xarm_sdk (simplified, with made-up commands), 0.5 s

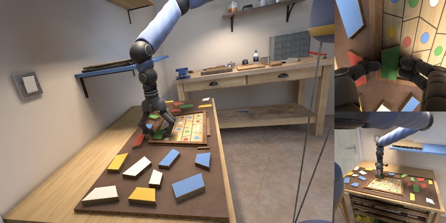R 729 -313 39, 0 0 -100, -95 30 0, 44, tips 0 -35 159, 15 32 160, -15 31 161. Base. Camera 718 419 388, -6 -94 -32, -98 11 -16
arm.set_servo_cartesian([729.2, -312.5, 39.2, -179.8, 0.2, -107.4])
arm.set_gripper_position(243)
arm.move_thumb(0.0, -34.7, 159.3)
arm.move_index(15.2, 31.5, 160.5)
arm.move_middle(-15.2, 31.4, 160.7)
base.move(0.0, 0.0, 0.0)

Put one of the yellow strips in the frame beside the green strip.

arm.set_servo_cartesian([730.4, -311.4, 50.8, -179.8, 0.2, -107.4])
arm.set_gripper_position(257)
arm.move_thumb(0.0, -34.7, 158.3)
arm.move_index(15.2, 33.5, 160.4)
arm.move_middle(-15.2, 33.1, 159.7)
